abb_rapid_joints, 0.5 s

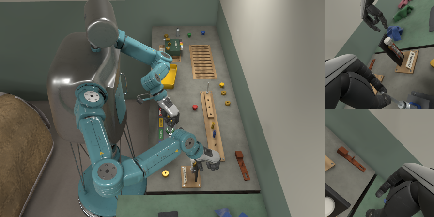R joints 75 74 -71 113 59 -61 44, 509 -360 167, -1 0 -100, 100 0 -1, 17, tips 15 25 124, 15 69 126, 6 44 74. L joints 67 2 -78 115 28 -92 60, 372 -123 160, 6 -5 -100, -79 61 -8, 0, tips 15 -36 124, 16 -53 126, 6 -45 64. Torso joints 304. Base. Camera 339 -998 1139, 0 71 -71, 100 -1 -1
T_ROB_R: MoveAbsJ [74.8,74.4,-71.5,113.2,58.7,-61.2,44.4], vmax, fine, tool0;
T_ROB_R: g_MoveTo 16.5;
T_ROB_R: Set_thumb [14.7,24.9,124.5];
T_ROB_R: Set_index [14.9,69.1,125.8];
T_ROB_R: Set_middle [6.2,43.6,74.1];
T_ROB_L: MoveAbsJ [67.3,2.2,-77.7,115.4,27.9,-92.0,59.8], vmax, fine, tool0;
T_ROB_L: g_MoveTo 0.0;
T_ROB_L: Set_thumb [15.3,-35.9,124.0];
T_ROB_L: Set_index [16.4,-53.1,125.6];
T_ROB_L: Set_middle [6.4,-44.7,64.2];
Set_torso [303.6];
Set_base [0.0,0.0,0.0];

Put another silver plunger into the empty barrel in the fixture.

T_ROB_R: g_MoveTo 16.7;
T_ROB_R: Set_thumb [14.9,24.8,124.5];
T_ROB_R: Set_index [14.7,68.7,125.8];
T_ROB_R: Set_middle [6.1,43.7,74.4];
T_ROB_L: MoveAbsJ [66.8,2.4,-78.1,115.2,27.4,-91.5,59.8], vmax, fine, tool0;
T_ROB_L: Set_thumb [16.1,-43.0,121.9];
T_ROB_L: Set_index [17.5,-45.6,123.0];
T_ROB_L: Set_middle [6.4,-44.7,64.0];
Set_base [-0.2,0.2,0.0];
